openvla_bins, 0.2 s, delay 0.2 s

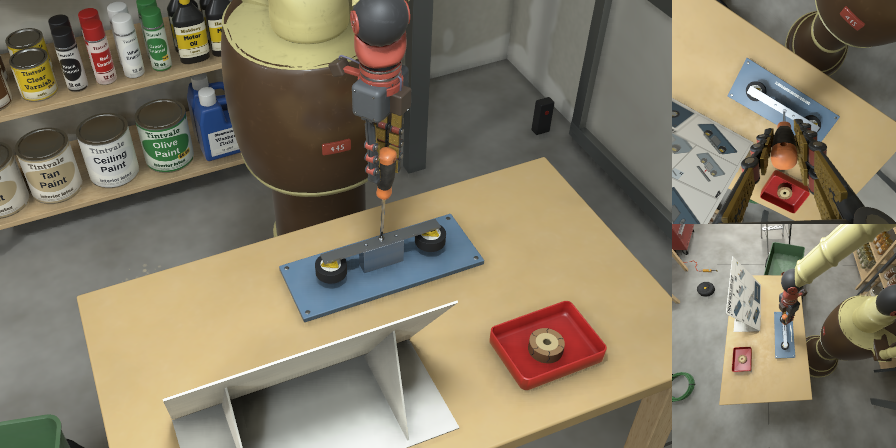R 76 -99 1405, 4 72 69, 57 -59 58, 30. Base. Camera 1166, -4 -71 -70

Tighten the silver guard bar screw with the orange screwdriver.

129 128 128 125 66 68 40 128 128 128
